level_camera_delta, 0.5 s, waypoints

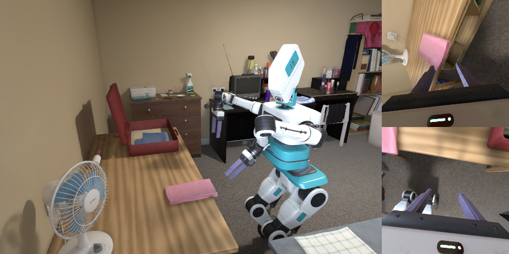R 157 592 1520, -7 100 -1, -23 0 97, 88. L 203 714 1176, -73 65 -20, 42 66 62, 70. Base. Camera 783, -1 34 94, 100 2 0

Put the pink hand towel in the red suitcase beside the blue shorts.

R500500500 L424552487442531526500 B500500500
